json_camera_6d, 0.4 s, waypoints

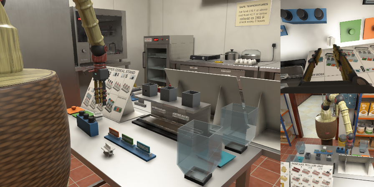R -210 39 1201, 1 97 24, -61 -18 77, 45. Base. Camera 435, -2 -97 -24
{"arm": {"position": [-0.210, 0.039, 1.201], "rotation": [-0.794, 0.154, -0.588, -0.607, -0.180, 0.774], "gripper": 0.045}, "base": [0.000, 0.000, 0.000]}

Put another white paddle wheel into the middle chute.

{"arm": {"position": [-0.237, 0.065, 1.214], "rotation": [-0.797, 0.156, -0.584, -0.604, -0.187, 0.775], "gripper": 0.045}, "base": [0.000, 0.000, 0.000]}
